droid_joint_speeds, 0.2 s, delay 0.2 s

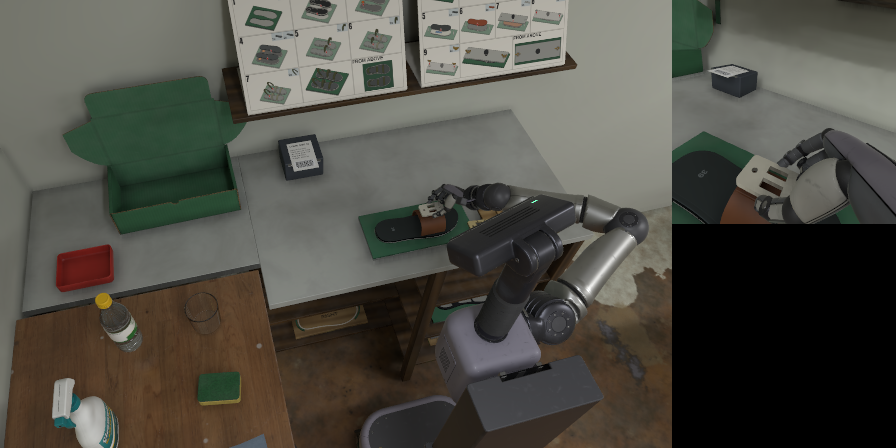R joints 135 61 45 123 -99 -29 82, 492 -75 95, 2 60 -80, 100 -2 1, 20, tips 13 17 104, 13 62 105, 6 37 52, -8 36 47. Torso joints 725. Base. Camera -339 448 1274, 57 -17 -80, -26 -97 2

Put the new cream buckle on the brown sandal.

[-0.02, 0.00, -0.02, 0.02, -0.10, 0.02, 0.06, 0.93, 0.000, 0.000, 0.000, 0.000, 0.000, 0.000, 0.000, 0.000, 0.000, 0.000, 0.000, 0.000, 0.000, 0.000, 0.000, 0.00]
